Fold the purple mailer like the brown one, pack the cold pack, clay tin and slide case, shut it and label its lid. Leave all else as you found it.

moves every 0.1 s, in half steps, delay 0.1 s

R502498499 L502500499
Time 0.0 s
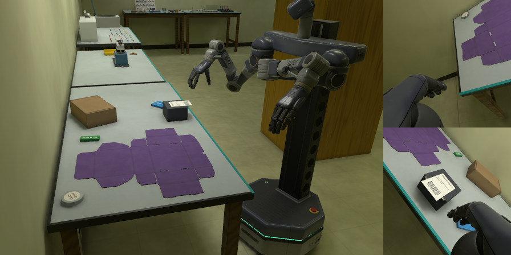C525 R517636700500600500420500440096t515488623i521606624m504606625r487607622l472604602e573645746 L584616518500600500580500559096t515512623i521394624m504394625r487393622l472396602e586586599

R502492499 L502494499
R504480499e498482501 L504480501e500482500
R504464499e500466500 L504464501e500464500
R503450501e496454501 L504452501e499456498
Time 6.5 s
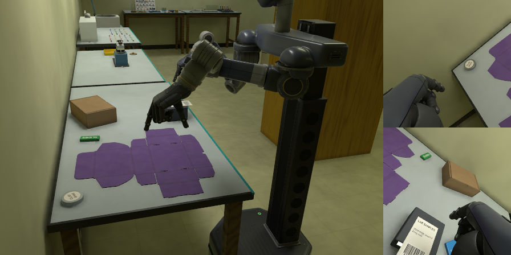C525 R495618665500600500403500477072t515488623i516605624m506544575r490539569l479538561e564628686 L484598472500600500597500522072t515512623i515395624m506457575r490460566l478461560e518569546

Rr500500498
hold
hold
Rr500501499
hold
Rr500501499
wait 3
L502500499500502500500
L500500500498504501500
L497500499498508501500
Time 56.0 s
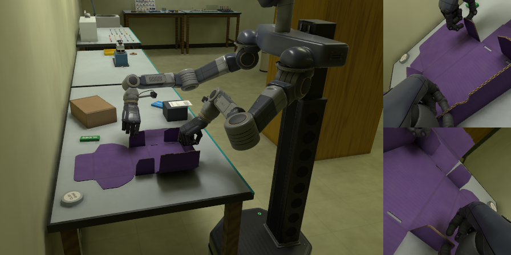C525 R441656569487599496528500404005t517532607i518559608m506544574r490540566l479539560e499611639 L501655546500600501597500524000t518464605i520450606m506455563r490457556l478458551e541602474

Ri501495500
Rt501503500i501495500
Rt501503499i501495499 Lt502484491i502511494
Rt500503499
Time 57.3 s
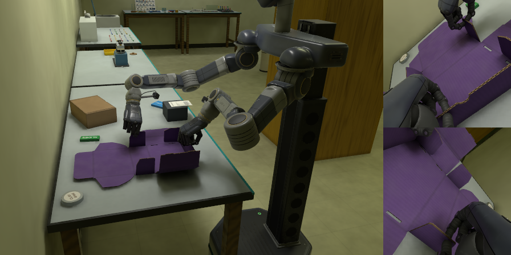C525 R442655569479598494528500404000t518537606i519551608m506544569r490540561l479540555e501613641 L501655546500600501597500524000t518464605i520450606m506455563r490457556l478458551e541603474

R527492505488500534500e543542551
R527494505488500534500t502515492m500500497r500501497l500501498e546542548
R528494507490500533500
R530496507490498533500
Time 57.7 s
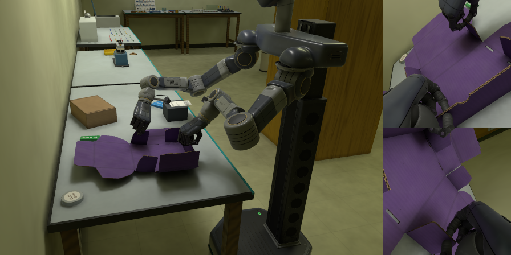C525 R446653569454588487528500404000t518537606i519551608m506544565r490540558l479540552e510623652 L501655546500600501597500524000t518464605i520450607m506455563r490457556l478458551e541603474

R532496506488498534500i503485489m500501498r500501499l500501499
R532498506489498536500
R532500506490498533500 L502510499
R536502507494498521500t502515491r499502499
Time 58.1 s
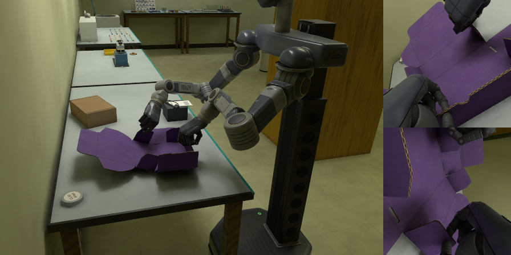C525 R450651571433572481528500404000t518537607i519551608m506545563r490541557l478541551e523633658 L501655546500600501597500524000t518464605i520450607m506455563r490457556l478458551e541603474

R541506507497498510500
R543512508
R544516510
R541524509e541516503
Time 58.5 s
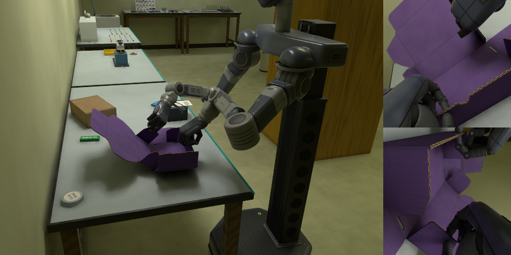C525 R458651573428566479528499404000t516538606i519551609m506545563r490543556l478542551e535640659 L501655546500600501597500524000t518464605i520450607m506455563r490457556l478458551e541603474

R539530508e542516500
R537534509e545520495
R532536508e544520491
R520526504e526510495
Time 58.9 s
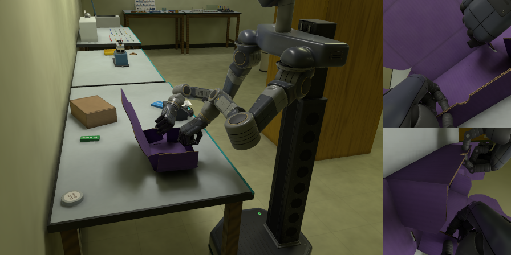C525 R465654575428566478528499404000t516538605i519552609m506545563r490543556l478542551e545644659 L501655546499600501597500524000t518464605i520450607m506455563r490457556l478458551e541603474

Rt504513493i504484487
hold
hold
R508516504498502511500 L498510501
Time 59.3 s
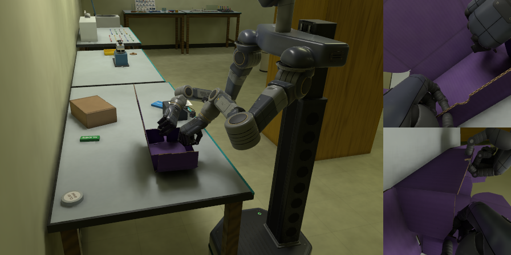C525 R467656576428566479528499404000t517537605i519551609m506545563r490543556l478542551e548646658 L501655546500600501597500524000t518464605i520450607m506455563r490457556l478458551e541603474

R515518507495506527500e587526476 L499510503499502498500
R515514507493506534500e581510502 L500510506
R513508506493504534500e551486544 L498510507500502500500
R515508507492504526500e526474557 L498510507500502500500
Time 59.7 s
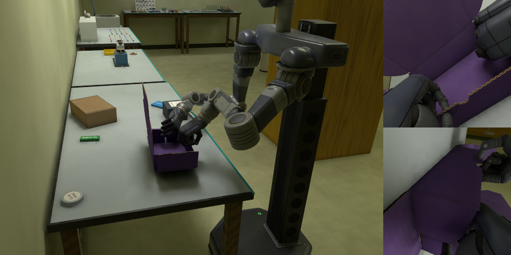C525 R469657577415549479524500403000t517537605i519551608m507545563r490543556l478542551e562649656 L501655546500600501597500523000t517464605i520450607m506455563r490457556l478458551e540603475

R513508506496502512500 Li502512492
R509508501 L499508504
hold
hold
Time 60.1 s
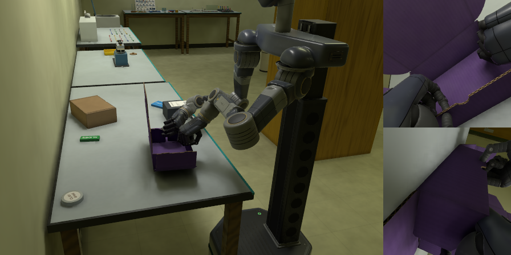C525 R469657578411541480521499402000t518537606i519550608m507545563r490543556l478542551e565646662 L501655547500600501597500522000t517464604i520450607m506455563r490457556l478458551e540602475

L499506504t503487494i502511493
L501504504t502494498i501505498
L501502504t500501500i500499500
L504498505t500502500i500498500
L504496505t500504500i500496500
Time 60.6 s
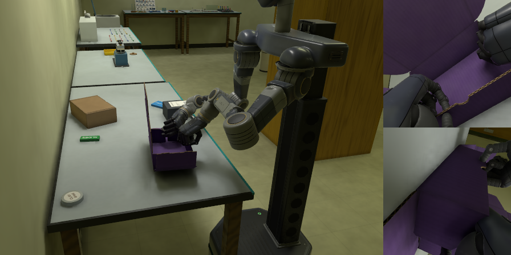C525 R469657578411542480522499402000t518537606i519550608m507545563r490543556l478542551e565646662 L501655547500600501597500522000t517464605i520449607m506455563r490457556l478458551e540602475

L503488503t500504500i499496500
L504460501t500510501i498486500m500501504r500502504l501502502
L506434494501504502500t500512502i498486500m500502507r500501503l500501503e498466488
L507428466501526508500t500508502i498489500m500502507r500502507l501502505
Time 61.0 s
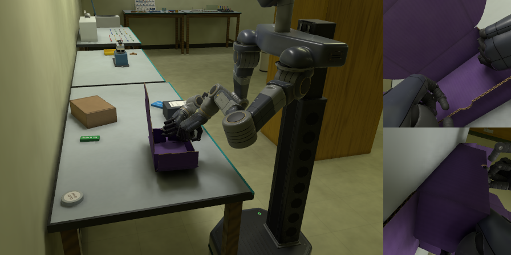C525 R470657578411542480522499402000t518537606i519550608m507545563r490543556l478542551e566646662 L501649547500600501598500522010t517472605i519439608m506456565r490458558l479459552e539601475

L510434437501548516500t500501500m500500506l500501503
L515442421503558520500t500497500m500500505r500500504
L516448418505562520500r500500502l500500502
L513456432504554518500r500500502e673442451
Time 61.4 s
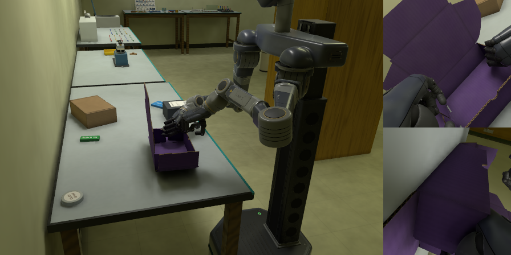C525 R470657578411542480522499402000t518537606i519550608m507545563r490543556l478542551e566646662 L503635534489599504598511487016t517476606i517432608m506457573r490459564l478460556e561591458

L508464449503540516500e623436481
Re499498504 L505472458502534512500r500500502l500500502e589440495
L505474458501532510500
L502478457504530511500
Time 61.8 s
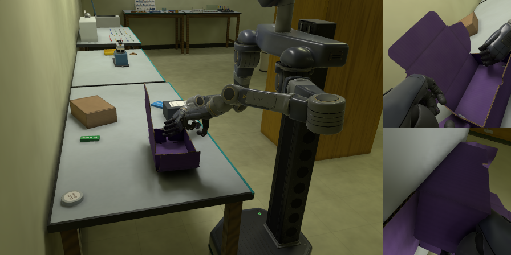C525 R470657578411541480522499402000t518537606i519550608m507545563r490543556l478542551e566646662 L504628523481598511588522458015t517475606i517432608m506457574r490459566l478460558e590578451

L498492456506530511500l501501501e549558507
L496502457509532508500m500500501e533614510
Rt502514493i504486487 L496506459508534506500e516622516
L496506459507534508500e497608522
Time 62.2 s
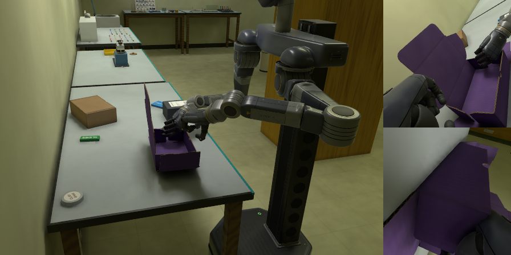C525 R470657578411541480522499402000t518537606i519550608m507545563r490543556l478542551e566646662 L503626513478595521575530441015t517475606i517432608m506457574r490459566l479461560e602587452

L493512443510544509500e474598524
L490518423514556510500
L488518417517560511500
L489516424515558512500
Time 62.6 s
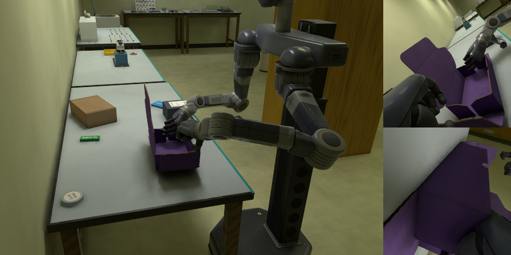C525 R470657578411541480522499402000t518537606i519550608m507545563r490543556l478542551e566646662 L501629499482591537547541422015t517475606i517432608m506457575r490459566l479461560e597607457

L489514432512552511500
L492508458507534508500
L497502486
L502498499497502499500
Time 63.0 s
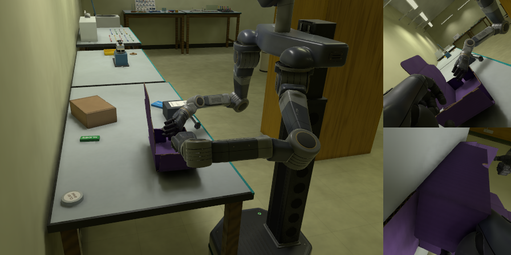C525 R470657578411541480522499402000t518537606i519550608m507545563r490543556l478542551e566646662 L499632487488586550519552416015t517475606i517432608m506457575r490459566l479461560e580608458

L501498502
hold
Li500499501
Lt501503506i499494508
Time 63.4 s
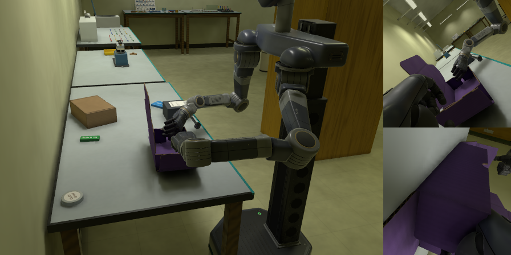C525 R470657578411541480522499402000t518537606i519550608m507545563r490543556l478542551e566646662 L499631487489586550519551416015t517475606i517432608m506457575r490459566l479461560e579608458

Lt501515515i497482516
Lt501527517i498470515
Lt501530511i500471507
Lt499522502i501483500
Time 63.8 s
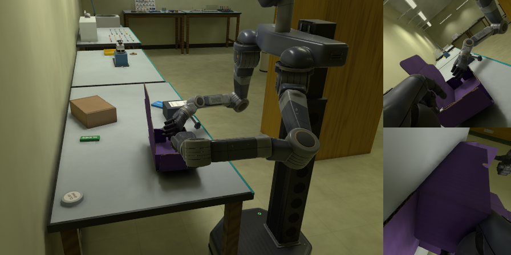C525 R470657578411541480522499402000t518537606i519550608m507545563r490543556l478542551e566646662 L499632487489586549519551416049t518495623i514405625m506457575r490459566l479461560e579607458

Lt498511499i501494499
Lt497505499
Lt498503499
hold
hold
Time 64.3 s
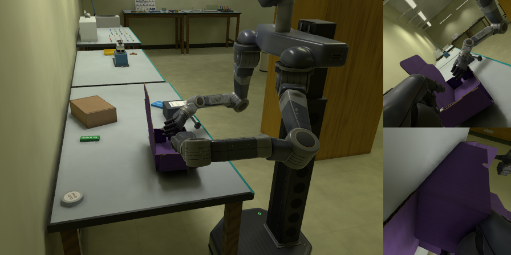C525 R470657578411541480522499402000t518537606i519550608m507545563r490543556l478542551e566646662 L499631487489586549519550416070t515511623i515396624m506457575r490459566l479461560e579607458

hold
hold
L504510501t500498501i499500500e502498499
L508522497503500501500t500495501i500501500e504504501
L509526495t500496501i500502500
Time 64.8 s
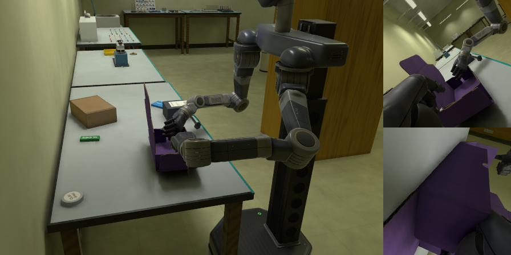C525 R470657578411541480522499402000t518537606i519550608m507545563r490543556l478542551e566646662 L499632487489586549519550416071t515512623i515396624m506457575r490459566l479461560e579607457

L509524495503500501500t500496501i500504501
L509524495
L508524497502500499500t500497501i500503501
L504520501499500498500t500494501i500507501m500500499r500500499l500500499
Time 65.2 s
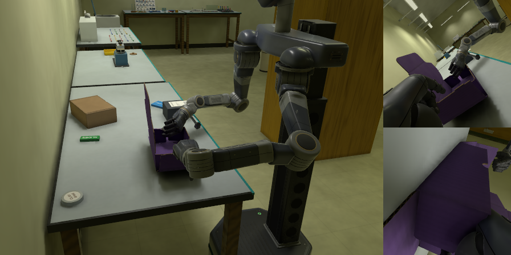C525 R470657578411541480522499402000t518537606i519550608m507545563r490543556l478542551e566646662 L501638486488585551519552417064t515507624i515400625m506457575r490459566l479461560e581610458

L502516506496500499500t500497500i500504500m500499500l500499500
L501514508494500500500t500495501i500505501m500500499
Rt502514494i504485486 L499512509493500498500t500485501i500514501m500500497r500500497l500500498
L499512509493500498500t500499500i500500499m499500500r500500501l500501500
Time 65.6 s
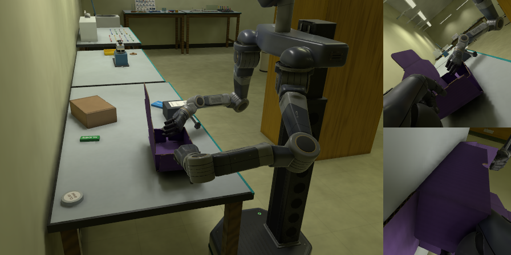C525 R470657578411541480522499402000t518537606i519550608m507545563r490543556l478542551e566646662 L502642486489586549519551416057t515502625i515405626m506456574r490459566l479460559e581612459

L499512511494500500500t500494500i500506500m500500499r500500499l500500499
L498510518496500499500t500506499i500494499m500500502r500500502l500500501
L496508527500500500500t500498500i500505500m500500501r499500500e496504501
L492506539507500502500t500487500i501515499m500500498r500500498l500500498e496510506
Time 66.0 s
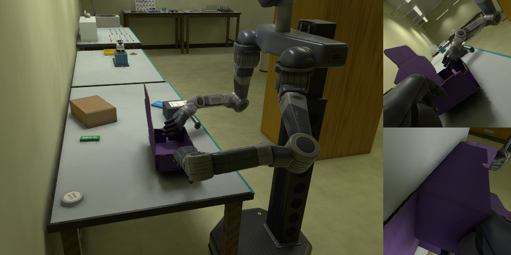C525 R470657578411541480522499402000t518537606i519550608m507545563r490543556l478542551e566646662 L501645488490588546520547414047t515496626i515412626m506457573r490459565l479461559e581612459

L489504548511500502500t500503499i500498499m500500501r500500501l500500501
L488504557514500504500t500505499i500491500m500500501r500500501
L488502557514500504500
L487502555514500504500e494524515
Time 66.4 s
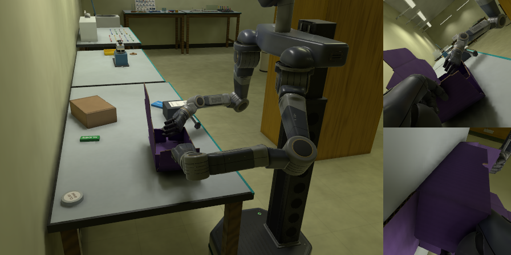C525 R470657578411541480522499402000t518537606i519550608m507545563r490543556l478542551e566646662 L499647498489585552519553418046t515496625i515412626m506457574r490460566l478461559e580616462

L487502555514500504500e493524515
L490504556518500504500t500495500i500504500m500500499r500500499l501500499e493530522
L490502556523500505500t500488500i500512500m500500497r500500497l501500497e492532526
L489502554523500507500t501479500i501521500e491532529
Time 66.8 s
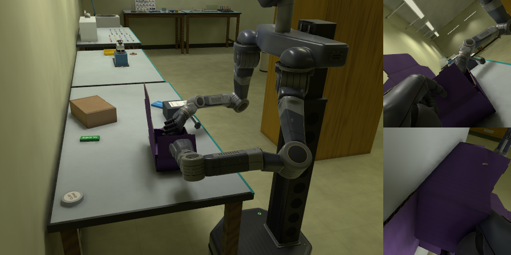C525 R470657578411541480522499402000t518537606i519550608m507545563r490543556l478542551e566646662 L496647511487577562517563425050t515498625i515408626m506457574r490460566l479461560e579622466

L488500553521500506500t501478498i501522498m500500497r500500497l501500497e490532527
L490502550t500508499i500491499m500500503r500500502l500500502e492522520
L490502546500500500500t499508500i499490499m500500503r500500502l500500502e492510509
L492502539489500499500t499516500i499480499e494496500
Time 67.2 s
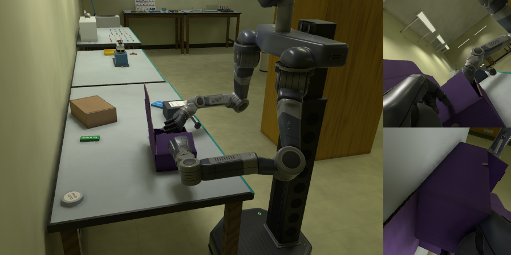C525 R470657578411541480522499402000t518537606i519550608m507545563r490543556l478542551e566646662 L493647522484567572515574434022t516478624i516427625m506457571r490460563l479461557e577629471

L493504530480498496500t499503500i499492499r500500501l500500501e492486490
L496504520472498493500t500503500i500493500r500500501
L498504513468500492500t500499500i500500501
L499504511464500493500i500502500
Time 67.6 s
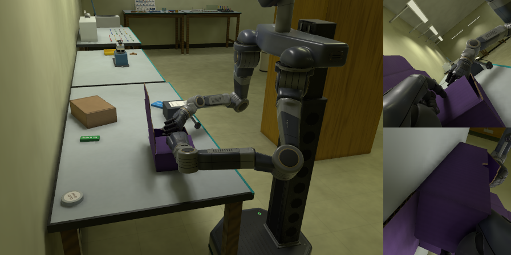C525 R470657578411541480522499402000t518537606i519550608m507545563r490543556l478542551e566646662 L492648528486577563517564425044t515491624i514409625m506456574r490460565l479461559e576626469

L499506511463500491500t500497500i500504500
L499506511463500491500t500498500i500505500e472448474
L499506509463500491500t500497500i501507501e468442475
L501506508463500491500i501507501e464444481
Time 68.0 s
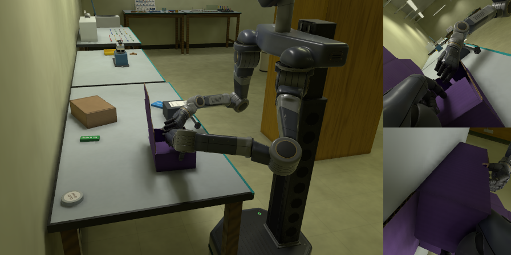C525 R470657578411541480522499402000t518537606i519550608m507545563r490543556l478542551e566646662 L492650530491591540520541411041t515490624i514411625m506456574r490460566l479461559e571617464

L500508506463500491500t500497500e461444486
L500508506463500491500i500505500
L500508506463500491500t500502500i500504500
L500510506465500491500i500504500
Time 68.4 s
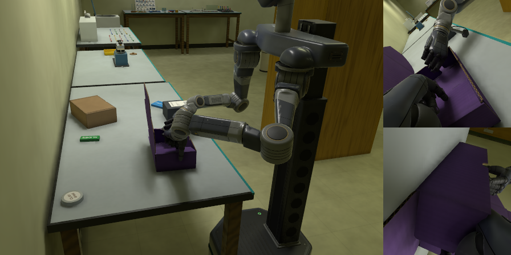C525 R470657578411541480522499402000t518537606i519550608m507545563r490543556l478542551e566646662 L492652530497599513522513403035t515487624i515417626m506456574r490460566l479461559e563604461

L501510504465500491500t500497500
L503512501468500494500t501484498i502514498m500500498r500500498l500500499
L502514499473500495500t502476496i503521496m500500497r500500497l501500497e462462513
L503516497477500493500t501479496i502522496m500500497r500500497e465466514
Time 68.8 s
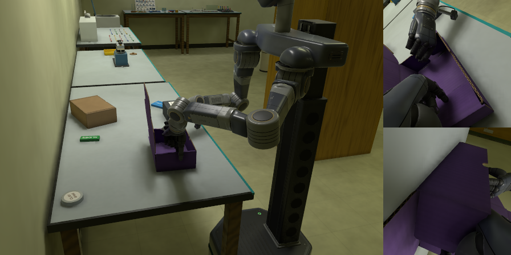C525 R470657578411541480522499402000t518537606i519550608m507545563r490543556l478542551e566646662 L492654530503599487522487403030t515483624i515421625m506456574r490460565l479461559e553594463

L502518495479500494500t501485497i501513498m500500497r500500497l501499497
L504520492486502496500t502480495i501513497m500500497r500500497l500500498
L505520490493502498500t502480495i501512497m500500497l500500498
L505516490496500499500t501480494i501513496m500500497r500499498l500499498
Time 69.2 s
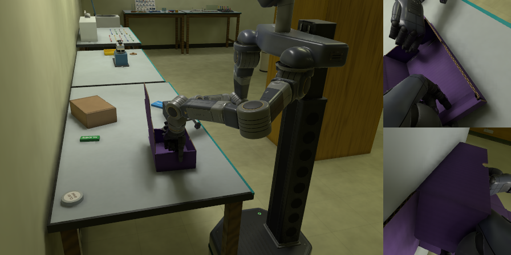C525 R470657578411541480522499402000t518537606i519550608m507545563r490543556l478542551e566646662 L492657527507596472521472406009t516471622i517438623m506456569r490460561l479460555e547589465

L503514490i502516495m500500497r500499498
Lt502479494i503517495m500499498
Lt503478493i503518494r500499498l500499499
L503514490t503477492i503519493m500499499
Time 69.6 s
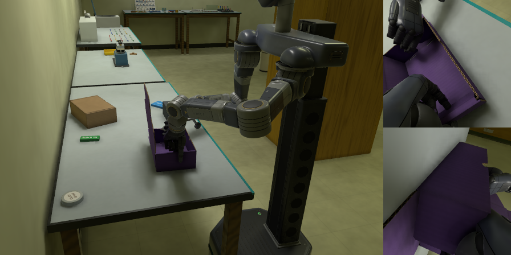C525 R470657578411541480522499402000t518537607i519550608m507545563r490543556l478542551e566646662 L492657527506596471521471407009t515471623i516438623m506456566r490459559l479459553e547589465

Lt502476491
Lt502475491i503521492m500500499r499499499l500500499
L503510490t502474490
L503508490t503473490i504523491m500500499
L503506490
L506504494t502472489i502526489m500500499r500499499
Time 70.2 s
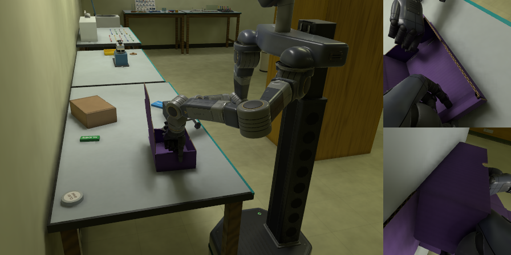C525 R470657578411541480522499402000t518537606i519550608m507545563r490543556l478542551e566646662 L492657527506596472522471407009t518470623i523437624m506455564r490458557l478459552e547589465

L509500495t499471487i494527487l500500499
L505498496
L499496496t507469487i505527487r500500499
L499492503i504522490m500499500
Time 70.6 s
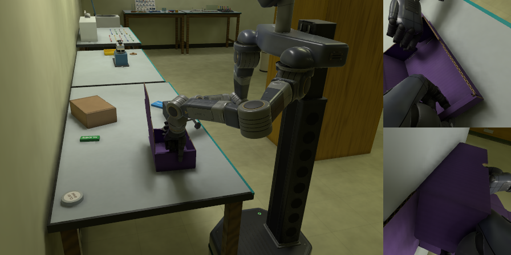C525 R470657578411541480522499402000t518537607i519550608m507545563r490543556l478542551e566646662 L493657526507595471521470407000t514464621i517445621m506455563r490457556l478459551e548588465

L501490502
L501490502t506472487i504523489
hold
Li504525487
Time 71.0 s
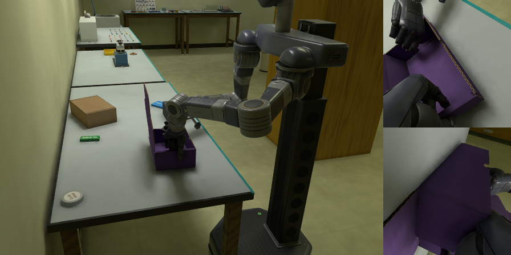C525 R470656578411541480522499402000t518537607i519550608m507545563r490543556l478542551e566646662 L492655526507595471521470407000t515463622i517444623m506455563r490457556l478459551e547588465

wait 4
L503500501
hold
hold
L501508502
L501516502
L501518504
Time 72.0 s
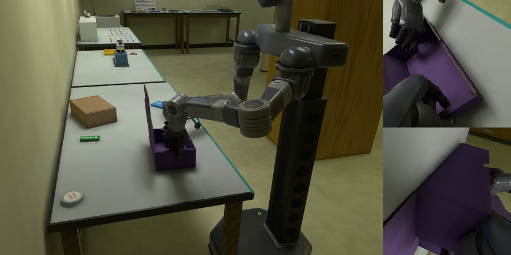C525 R470656578411541480522499402000t518537607i519550608m507545563r490543556l478542551e566646662 L492656526507595471521470407000t515463622i517445623m506455563r490457556l478459551e547588465

L501520504t507471486i504523488
L501526502e497506503
R503510501501498502500 L502530499t507469485i504520490
L503534497t504469485i504519490
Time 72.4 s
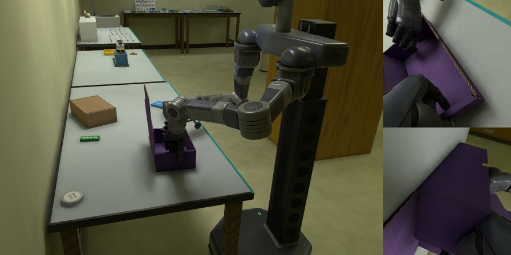C525 R470657578411541480522499402000t518537607i519550608m507545563r490543556l478542551e566646662 L492658527506596471521470407000t516466623i517449621m506455563r490457556l478459551e547589465

L503540497
L503542497
L503538497
hold
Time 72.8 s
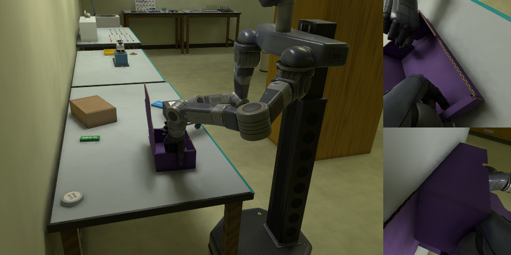C525 R470657578411541480522499402000t518537607i519550608m507545563r490543556l478542551e566646662 L492662527506596471521471407001t516468623i518450620m506455563r490457556l478459551e547591466

L504524494
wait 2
L504518494t501482494i501508496
L504512494t500500501i500501500
L504506494t500502500i500499500
